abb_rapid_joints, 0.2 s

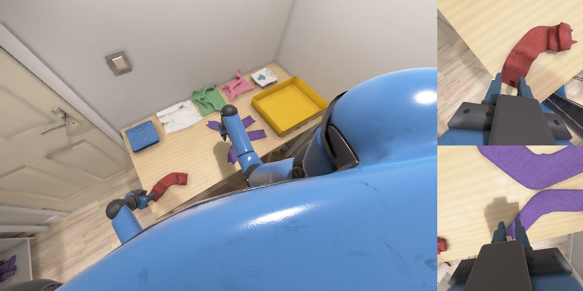R joints 8 9 85 0 -95 -6, 487 -272 110, -1 0 -100, -3 -100 0, 22. L joints 18 -16 99 23 -71 -66, 383 230 60, 31 -28 -91, -67 -74 0, 36. Torso joints 815. Base. Camera 87 -27 940, 40 -19 -89, -43 -90 0
T_ROB_R: MoveAbsJ [7.9,9.0,85.2,0.1,-94.5,-6.4], vmax, fine, tool0;
T_ROB_R: g_MoveTo 21.9;
T_ROB_L: MoveAbsJ [18.3,-16.0,98.6,22.7,-71.1,-65.9], vmax, fine, tool0;
T_ROB_L: g_MoveTo 35.5;
Set_torso [815.1];
Set_base [0.0,0.0,0.0];

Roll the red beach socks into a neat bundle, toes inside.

T_ROB_R: MoveAbsJ [9.9,10.6,83.2,0.2,-94.1,-8.9], vmax, fine, tool0;
T_ROB_L: MoveAbsJ [21.6,-15.2,96.1,27.5,-72.5,-76.4], vmax, fine, tool0;
